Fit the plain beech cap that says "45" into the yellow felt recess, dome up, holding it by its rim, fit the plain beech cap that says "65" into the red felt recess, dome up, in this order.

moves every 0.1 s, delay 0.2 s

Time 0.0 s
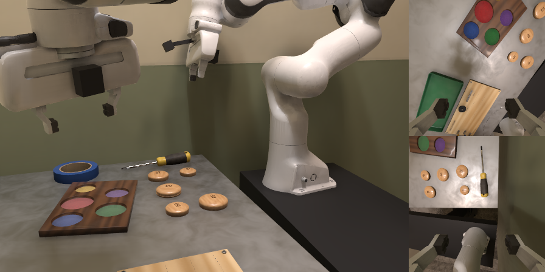C515 R493524501486596476473520594080e620470529 L454528379500598518571488569080e551470299

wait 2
R500500499499501500500
R499500497498503499500
R499500496498504499500
R498500494497505498500
R498500493496507498500
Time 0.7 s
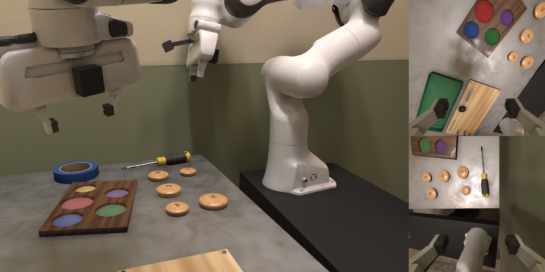C515 R493524500486596475476522595080e620470529 L454528379500598518571487569080e551470299

R497501491495509497500
R497500489494510497500
R496500488493511496500e495497504
R496500487492513495500e494496505
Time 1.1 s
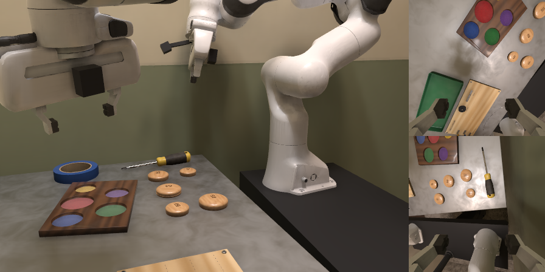C515 R492524496486594469491530595080e618468528 L454528378500598518571487569080e551470299

R496500486491515494500e494495503
R495500485490516493500e493494502
R495501484490518492500e492494502
R494500484490519491500e492494502
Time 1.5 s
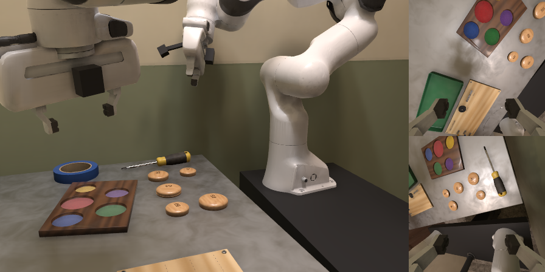C515 R490524490487591460516542589080e615465530 L454528378500598518571488569080e551470299

R495500483489520490500e492493501
R494500483488521489500e491493501
R493501483488522487500e490493502
R493501484488524486500e489492502
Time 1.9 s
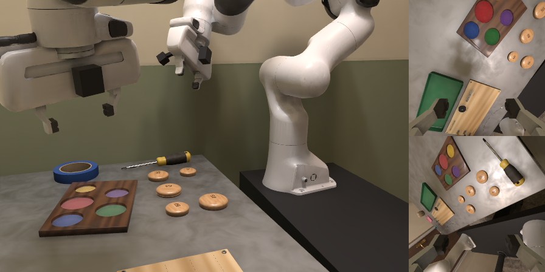C515 R487524482487585450550550571080e611462530 L454528378500598518571487569080e551470299

R493501484487525485500e489492501
R493502484487525483500e488492501
R492503485487526482500e487491501
R492503485487527480500e487491500
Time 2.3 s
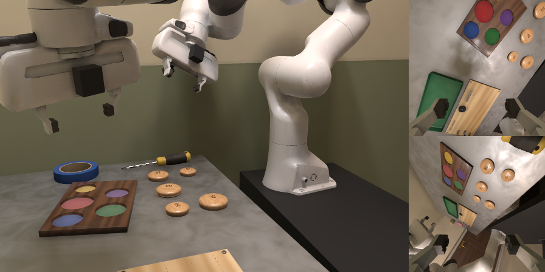C515 R484524475486578439583543536080e605458530 L454528378500598518571488569080e551470299

R492503486487527479500e486491500
R491505488487527478500e486492499
R492506489487528477500e486492499
R492507490488529476500e486492499
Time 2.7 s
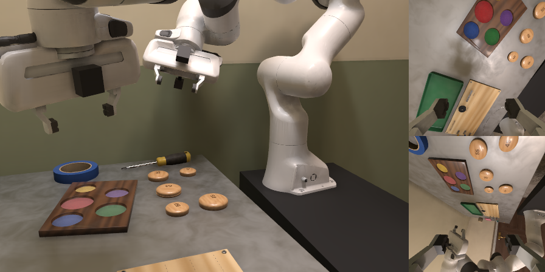C515 R481526469483571431598514490080e599454530 L454528378500598518571488569080e551470299

R493509491488529475500e486492498
R493510493487529475500e485492497
R494511494488529474500e485493497
R495513495488529473500e485493497
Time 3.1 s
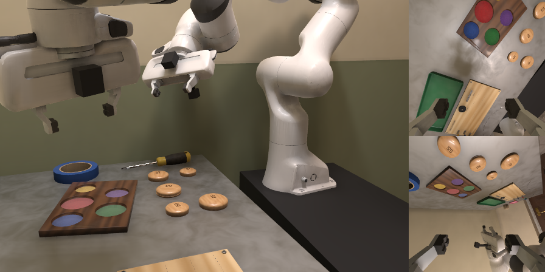C515 R477530465477565428580471448080e593451528 L454528378500598518571488569080e551470299

R495514496488529474500e485493496
R496515498489529474500e485493496
R498516499489529473500e486494495
R499517500489529474500e486494495
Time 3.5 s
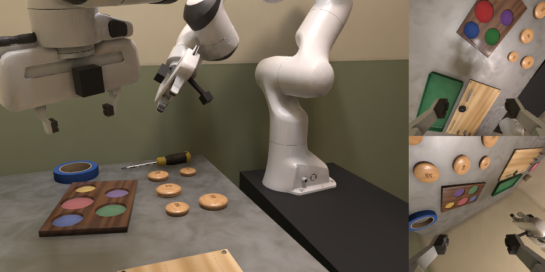C515 R475536463471563428531435430080e586447526 L454528378500598518571488569080e551470299

R500518501489528475500e486494494
R501518503490528475500e486495494
R502518503491528475500e487495494
R504518504491528476500e487495493
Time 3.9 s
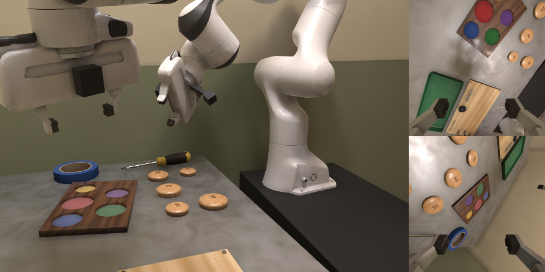C515 R475544464465565432470424442080e580445524 L454528378500598518571488569080e551470299

R505519504491527478500e487496493
R506519505492526479500e487496493
R506517505493525480500
R508516505493524481500
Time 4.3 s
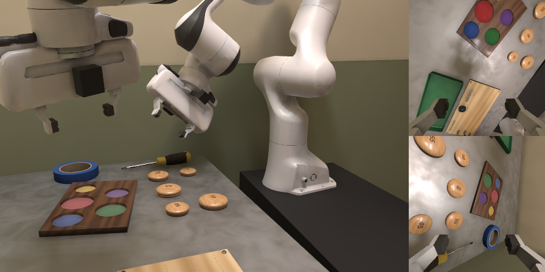C515 R477552466461569439426437476080e574443521 L454528379500598518571488569080e551470299

R508516506494524482500
R509516506495523483500
R509515505495522484500
R509513506495520485500
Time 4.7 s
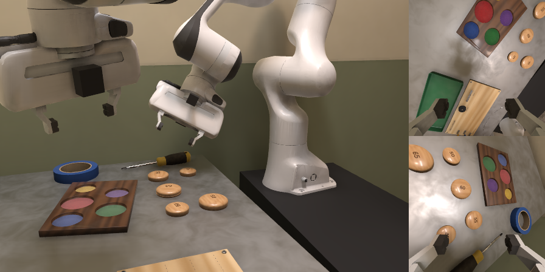C515 R481559468460575447409461513080e570442517 L454528378500598518571487569080e551470299

R509512506496519487500
R509511505497518489500
R508510504497516490500
R508509505497514491500
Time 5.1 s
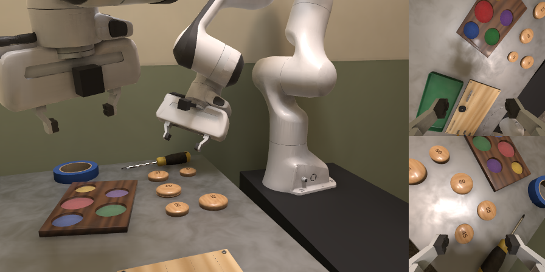C515 R485565471461580454412482544080e567441515 L454528378500598518571487569080e551470299

R507508505498513492500
R506506503499511493500
R506505502499509494500
R505505502499507495500
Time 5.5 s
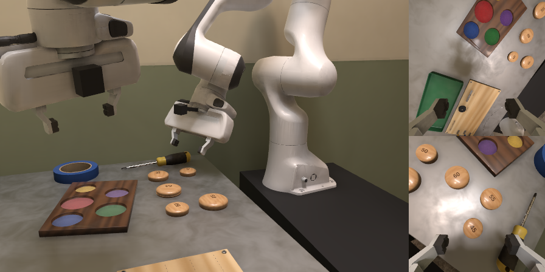C515 R488568473462583459421495562080e564441513 L454528378500598518571487569080e551470299

R503504502499505497500
R502502501499504498500
hold
hold
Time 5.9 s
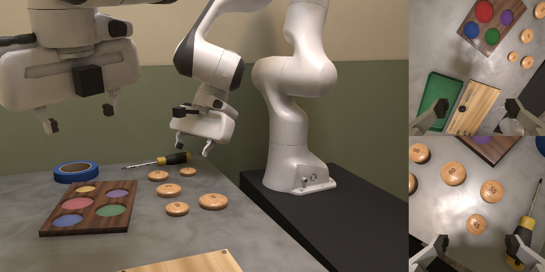C515 R490570473463585461427500569080e563441512 L454528378500598518571487569080e551470299

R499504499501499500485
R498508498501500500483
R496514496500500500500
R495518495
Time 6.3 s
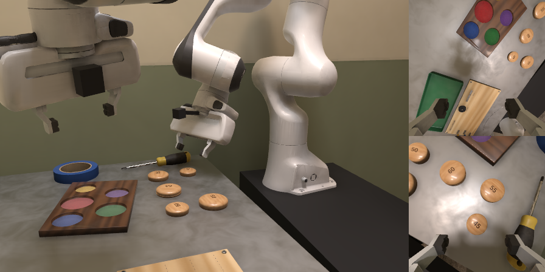C515 R489571473463585462427500569079e561440509 L454528378500598518571487569080e551470299

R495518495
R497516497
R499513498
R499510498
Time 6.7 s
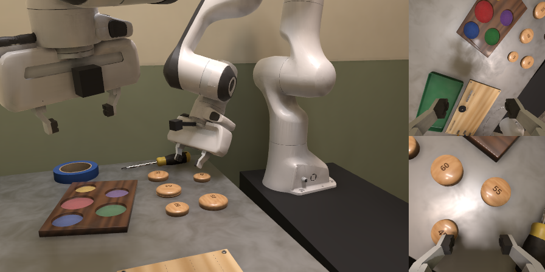C515 R487579471463585462427499569063e551441499 L454528379500598518571488569080e551470299

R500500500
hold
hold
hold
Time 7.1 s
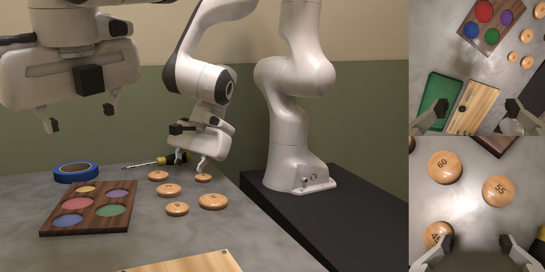C515 R487580471464585461427500569063e550441498 L454528378500598518571487569080e551470299

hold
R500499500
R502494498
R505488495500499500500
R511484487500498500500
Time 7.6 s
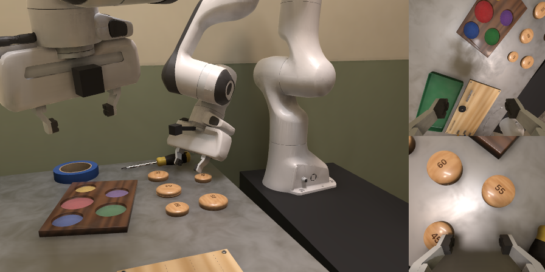C515 R487580471464585461427500569063e550441498 L454528378500598518571487569080e551470299

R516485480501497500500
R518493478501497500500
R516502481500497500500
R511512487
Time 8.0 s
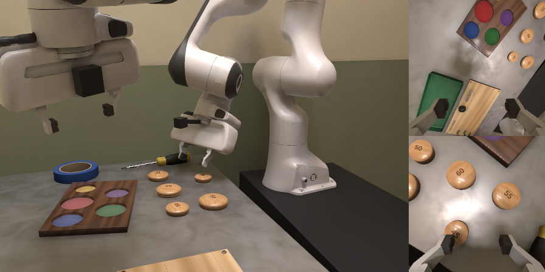C515 R493574464465585461425499566063e559440503 L454528378500598518571487569080e551470299

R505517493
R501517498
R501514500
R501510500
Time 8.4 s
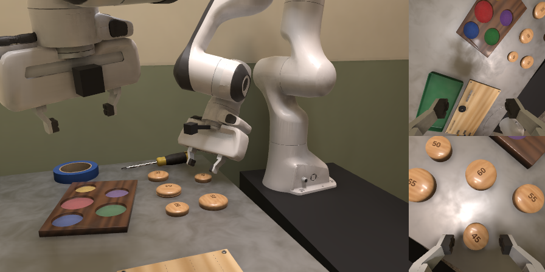C515 R497578459465585460424499565063e556440498 L454528379500598518571487569080e551470299

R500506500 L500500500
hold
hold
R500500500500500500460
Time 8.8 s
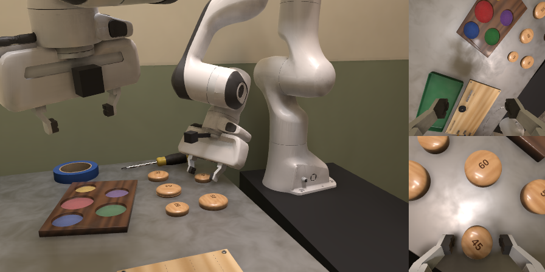C515 R497582459465585460424499565063e551441494 L454528378500598518571488569080e551470299

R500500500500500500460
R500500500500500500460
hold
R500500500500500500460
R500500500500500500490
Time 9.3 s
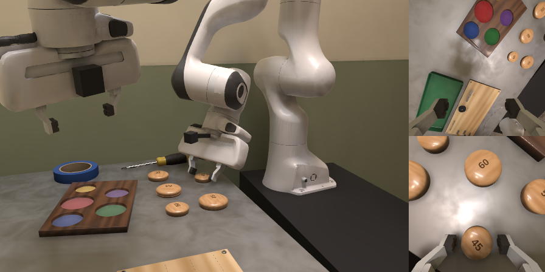C515 R497582459465585460424499565044e551441494 L454528379500598518571487569080e551470299

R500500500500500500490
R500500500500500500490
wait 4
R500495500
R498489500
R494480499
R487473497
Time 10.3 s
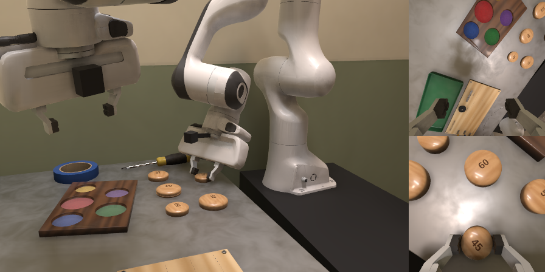C515 R497581459465585460424500565044e553441496 L454528379500598518571487569080e551470299

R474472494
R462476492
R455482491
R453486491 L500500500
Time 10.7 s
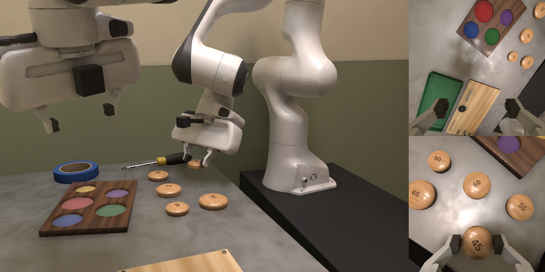C515 R489570457466585459424501565044e557440502 L454528379500598518571488569080e551470299

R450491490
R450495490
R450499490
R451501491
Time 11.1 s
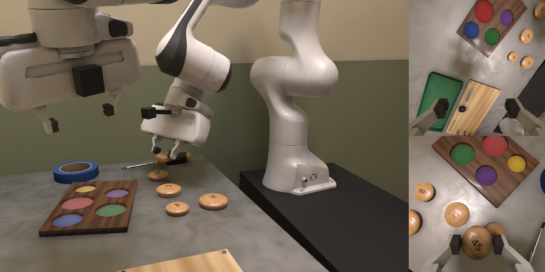C515 R468566453467585460423500564044e548442494 L454528379500598518571488569080e551470299

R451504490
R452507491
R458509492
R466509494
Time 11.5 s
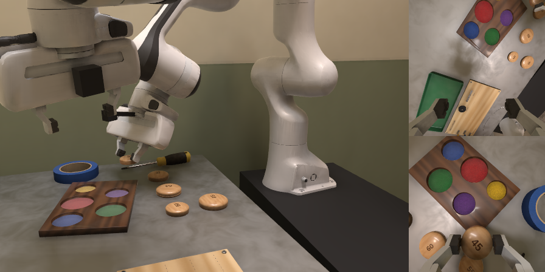C515 R447567448466585460424500564044e536447483 L454528379500598518571488569080e551470299

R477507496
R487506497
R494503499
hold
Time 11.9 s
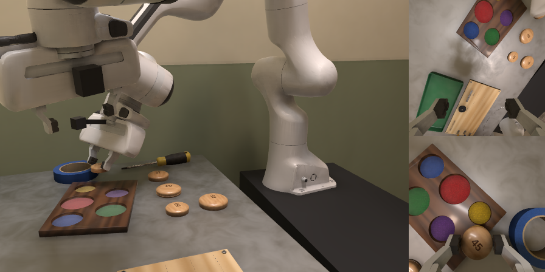C515 R434571445466585460424500565044e529451478 L454528379500598518571488569080e551470299

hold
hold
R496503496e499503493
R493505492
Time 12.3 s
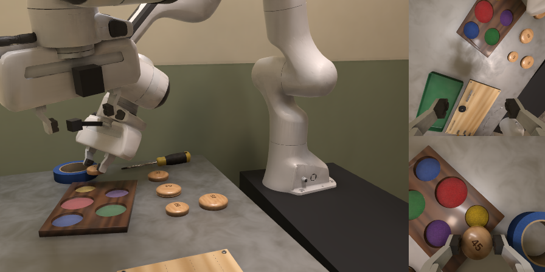C515 R433571445465585460424500565044e528452477 L454528378500598518571487569080e551470299

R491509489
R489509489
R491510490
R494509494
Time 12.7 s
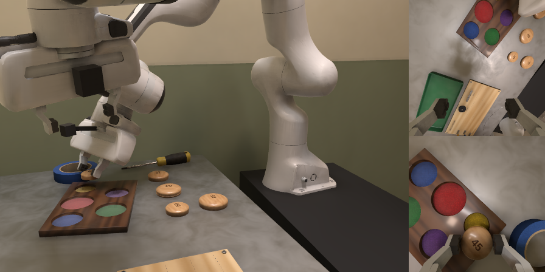C515 R429575441466585460424500565044e525455472 L454528379500598518571487569080e551470299

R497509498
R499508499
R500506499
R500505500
